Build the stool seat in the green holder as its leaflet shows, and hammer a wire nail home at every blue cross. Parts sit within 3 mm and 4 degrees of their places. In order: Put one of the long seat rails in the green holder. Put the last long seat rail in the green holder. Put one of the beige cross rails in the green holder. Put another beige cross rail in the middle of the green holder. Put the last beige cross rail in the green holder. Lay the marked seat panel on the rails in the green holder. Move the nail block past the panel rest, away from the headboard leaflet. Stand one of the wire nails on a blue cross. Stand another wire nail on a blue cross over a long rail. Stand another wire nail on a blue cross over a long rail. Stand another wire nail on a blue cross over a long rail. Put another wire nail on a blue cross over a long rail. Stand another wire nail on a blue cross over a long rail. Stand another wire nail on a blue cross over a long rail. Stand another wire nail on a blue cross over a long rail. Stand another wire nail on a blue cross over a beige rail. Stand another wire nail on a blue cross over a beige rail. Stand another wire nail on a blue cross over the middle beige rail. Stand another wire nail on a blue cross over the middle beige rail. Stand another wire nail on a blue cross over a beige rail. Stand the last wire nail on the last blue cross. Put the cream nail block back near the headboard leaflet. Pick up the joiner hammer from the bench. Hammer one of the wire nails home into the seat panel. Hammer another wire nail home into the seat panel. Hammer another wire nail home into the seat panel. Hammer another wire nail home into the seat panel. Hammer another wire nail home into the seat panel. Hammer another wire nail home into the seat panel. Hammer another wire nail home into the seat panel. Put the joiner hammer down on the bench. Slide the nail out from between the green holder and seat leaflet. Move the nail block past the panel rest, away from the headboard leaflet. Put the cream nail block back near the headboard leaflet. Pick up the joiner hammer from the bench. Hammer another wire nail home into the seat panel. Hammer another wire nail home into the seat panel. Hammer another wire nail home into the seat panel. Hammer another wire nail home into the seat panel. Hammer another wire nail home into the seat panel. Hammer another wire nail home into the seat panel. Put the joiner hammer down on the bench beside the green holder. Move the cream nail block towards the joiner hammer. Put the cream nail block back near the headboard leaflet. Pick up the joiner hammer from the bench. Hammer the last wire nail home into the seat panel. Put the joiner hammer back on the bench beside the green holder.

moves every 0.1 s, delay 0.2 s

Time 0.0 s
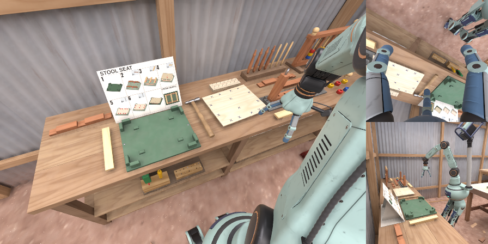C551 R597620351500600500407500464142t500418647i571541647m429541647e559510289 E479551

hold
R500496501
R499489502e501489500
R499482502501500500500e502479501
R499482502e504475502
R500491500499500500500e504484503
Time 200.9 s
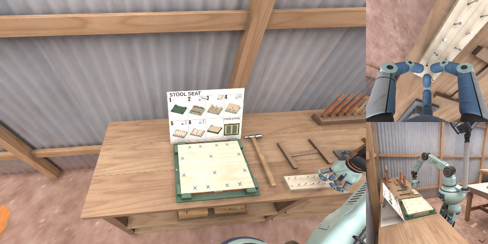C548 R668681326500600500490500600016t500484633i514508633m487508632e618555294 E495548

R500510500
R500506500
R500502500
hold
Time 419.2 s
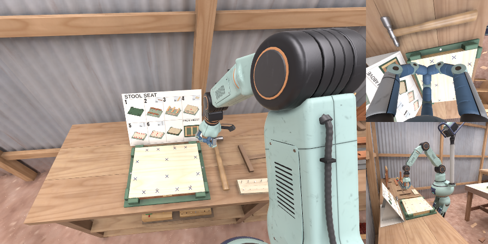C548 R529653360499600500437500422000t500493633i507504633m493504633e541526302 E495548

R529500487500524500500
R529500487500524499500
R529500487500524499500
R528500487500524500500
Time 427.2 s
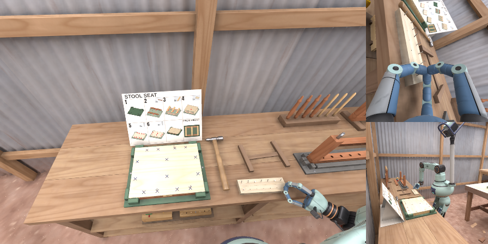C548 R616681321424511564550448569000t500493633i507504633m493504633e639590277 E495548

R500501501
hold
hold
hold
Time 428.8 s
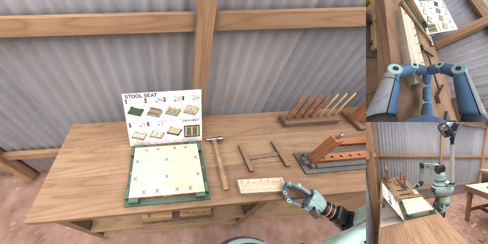C548 R616682321424511564550448569000t500493633i507504633m493504633e639592277 E495548

hold
hold
hold
R499500500
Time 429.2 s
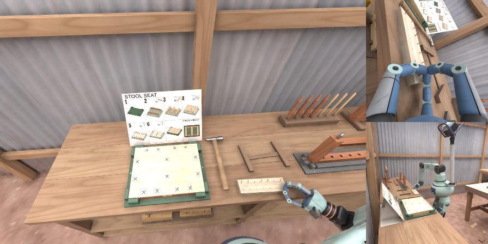C548 R616682321424511564550448569000t500492633i507504633m493504633e639592277 E495548

R499499500
R499499501
hold
R499500501
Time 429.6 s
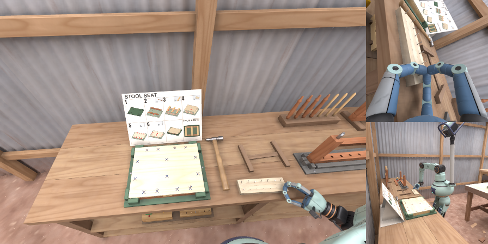C548 R616682321424511564550448569000t500492633i507504633m493504633e639591277 E495548

hold
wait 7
R500501500
Rt500503498
R500501500
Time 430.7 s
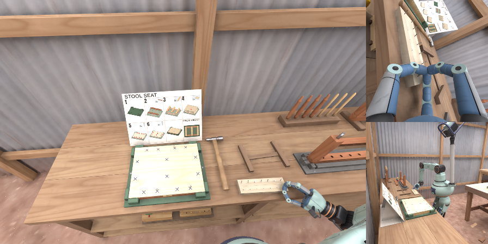C548 R616682322424511564550448569000t500492633i507504633m493504633e639591278 E495548

R500501500
hold
hold
hold
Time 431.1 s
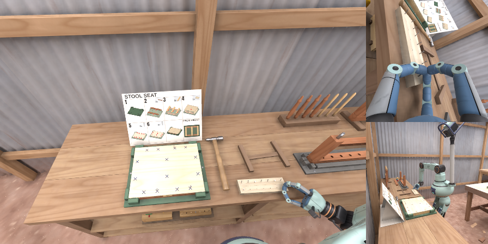C548 R616682322424511564550448569000t500492633i507504633m493504633e639592278 E495548

hold
hold
hold
hold
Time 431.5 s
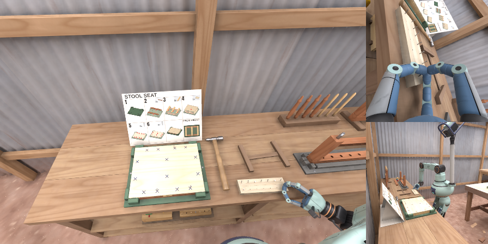C548 R616682322424511564550448569000t500492633i507504633m493504633e639592278 E495548

hold
R499500500
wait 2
R499500500
hold
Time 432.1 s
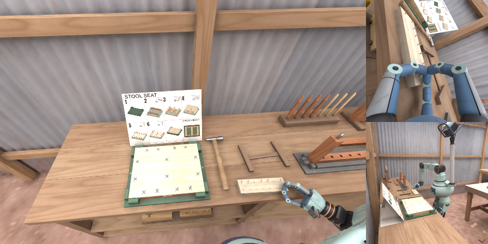C548 R615682322424511564550448569000t500492633i507504633m493504633e639592278 E495548

hold
hold
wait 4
R501500500
hold
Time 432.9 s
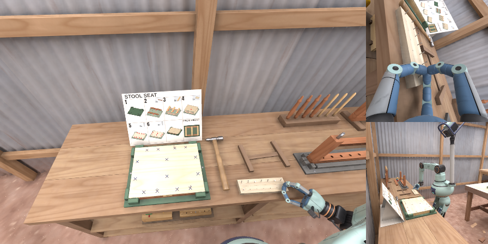C548 R615682322424511564550448569000t500492633i507504633m493504633e639592278 E495548

R501501500
R501501500
R502500499
R502500499
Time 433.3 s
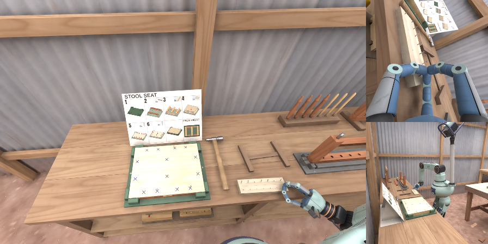C548 R615682322424511564550448569000t500492633i507504633m493504633e639592278 E495548

hold
R501501500
hold
hold
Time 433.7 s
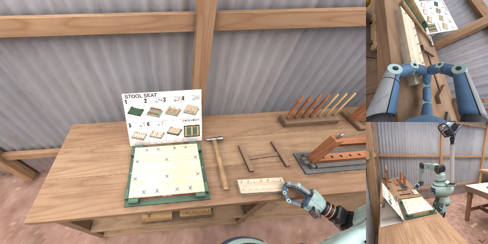C548 R616682321424511564550448569000t500493633i507504633m493504633e639592278 E495548

Ri495497497m505497497
Rt500504497i495497496
hold
Rm505497496
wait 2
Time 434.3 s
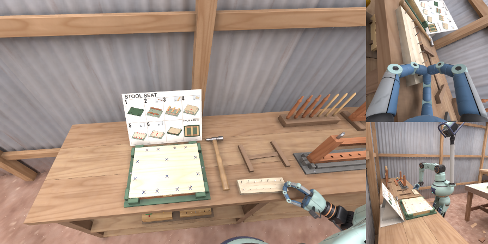C548 R616682321424511564550448569000t500493633i507504633m493504633e639592277 E495548

R501499500
R501498500
R500498499t500503498m505497497
R500498499i497498498m503498498
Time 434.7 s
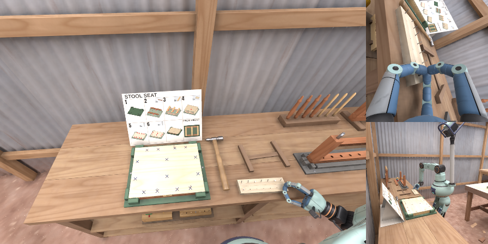C548 R616682321424511564550448569000t500493633i507504633m493504633e639592277 E495548

R500499500
hold
hold
hold
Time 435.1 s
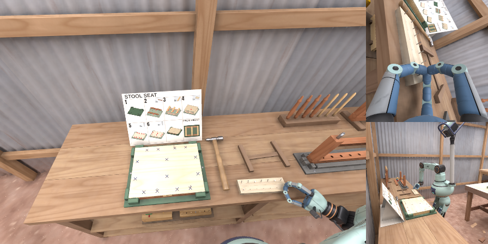C548 R616681321424511564550448569000t500493633i507504633m493504633e639591277 E495548

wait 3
R500499500
R500499499501500501500
R500499499502500503500m504498497
R500500499503500503500i496498497
R500500499503500503500
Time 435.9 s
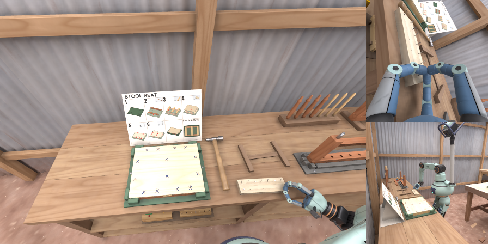C548 R616681321424510564551447568000t500493633i507504633m493504633e639591277 E495548

R500499499502500503500
R501499499502500502500
Ri496497497
R500500500501500501500
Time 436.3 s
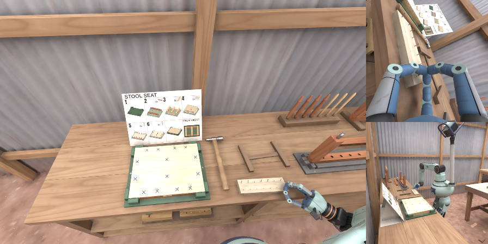C548 R616681321423504564553447566000t500493633i507504633m493504633e639595277 E495548

R499500500500500501500
hold
hold
Ri495497497m505497497
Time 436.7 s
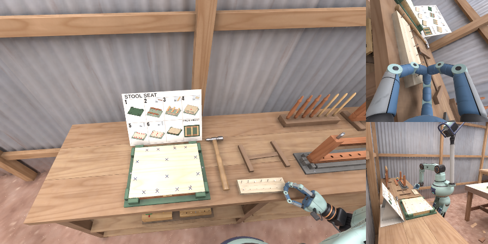C548 R616681321423503564554447566000t500493633i507504633m493504633e639596277 E495548

hold
hold
R500501500
R500502500t500504497i495497496
Rm505497496
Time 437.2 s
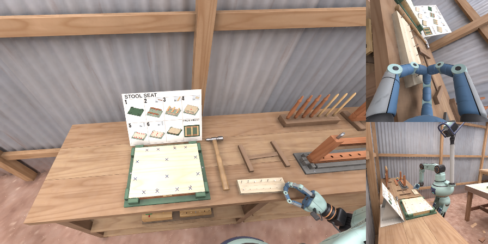C548 R616681321423503564554447566000t500492633i507504633m493504633e639596277 E495548

R500501501
R500501502
hold
R500501501
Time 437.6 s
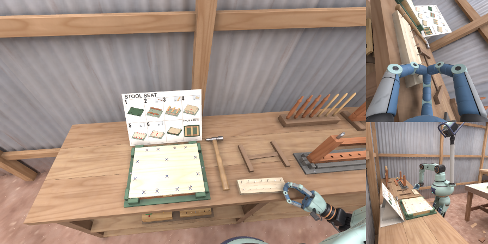C548 R616681321423503564554447566000t500492633i507504633m493504633e639596277 E495548

R500501501
hold
Rt500504498
Rt500503498i497498497m504498497
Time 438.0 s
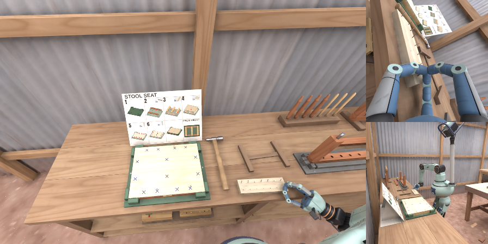C548 R616682321423503564554447566000t500492633i507504633m493504633e639597277 E495548

hold
hold
hold
hold
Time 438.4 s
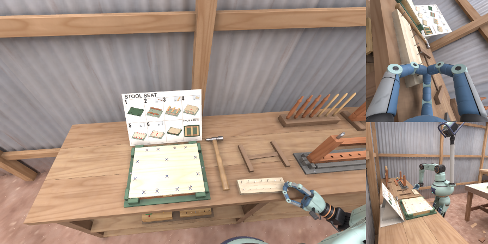C548 R616682321423503564554447566000t500492633i507504633m493504633e639597277 E495548

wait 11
Ri496498497
R500501500
hold
R500501500
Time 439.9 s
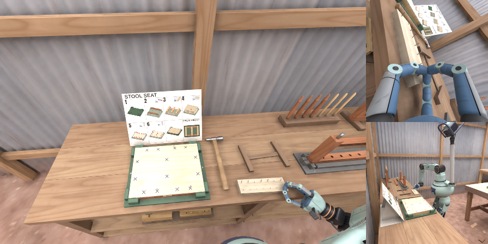C548 R616682321423503564554447566000t500492633i507504633m493504633e639597277 E495548

R500502500
Ri495497497
Rt500503498m505497497
Rt500504497m505497496
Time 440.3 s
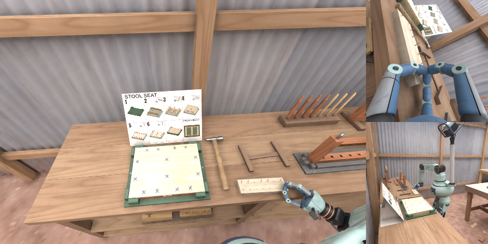C548 R616682321423503564554447566000t500493633i508505633m493504633e639597277 E495548

Ri494496495
hold
hold
hold
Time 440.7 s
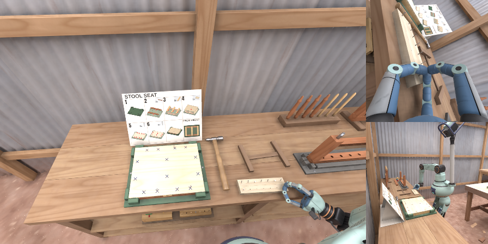C548 R616682321423503564554447566000t500493633i508505634m493504633e639597277 E495548

hold
R501499500
R501498500
R500497500
R499497500t500503498i496497497m504498497
R499498501
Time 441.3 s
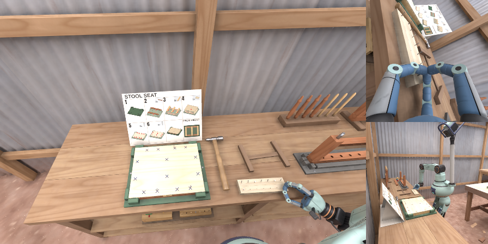C548 R616682321423503564554447566000t500493633i507504633m493504633e639597277 E495548

hold
hold
R500501500
hold
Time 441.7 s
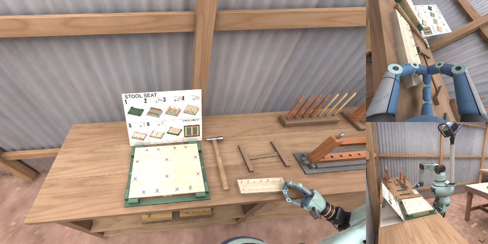C548 R616681322423503564554447566000t500493633i507504633m493504633e639596277 E495548

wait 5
R500501500
hold
R500501500
R500501500
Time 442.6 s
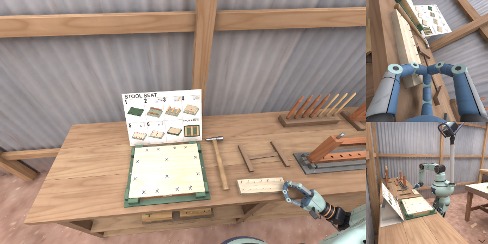C548 R616681322423503564554447566000t500493633i507504633m493504633e639596277 E495548

R500501500
hold
hold
hold
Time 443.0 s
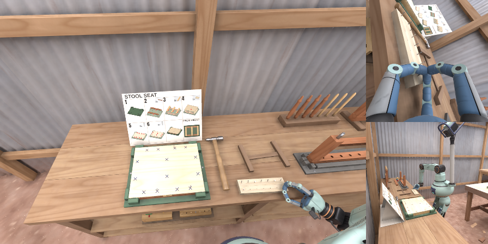C548 R616682322423503564554447566000t500493633i507504633m493504633e639597277 E495548

Ri495497497m505497497
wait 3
R500501500t500504497i495497496m505497496
hold
hold
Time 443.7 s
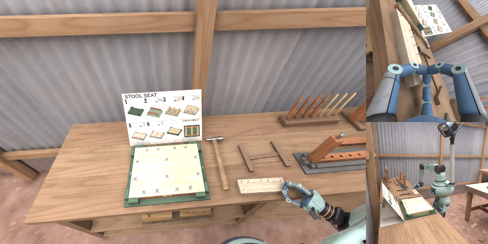C548 R616682322423503564554447566000t500493633i507504633m493504633e639597277 E495548

hold
R501501500
hold
hold
hold
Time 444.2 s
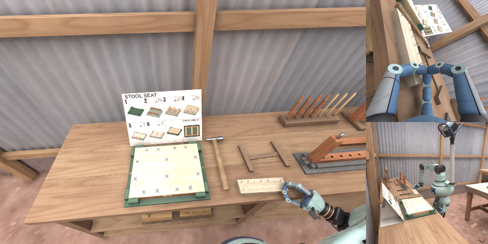C548 R616682322423503564554447566000t500493633i507504633m493504633e639597277 E495548

Rt500503498i496498497m504498497
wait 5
R500501499
hold
R500501500
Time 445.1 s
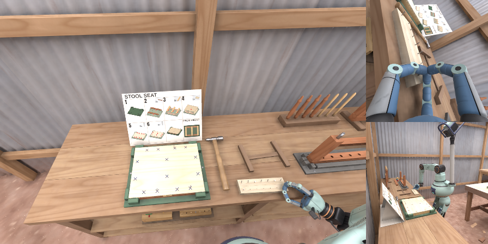C548 R616682322423503564554447566000t500493633i507504633m493504633e639597277 E495548

R500501500
R500501500
R500501500
R500501500
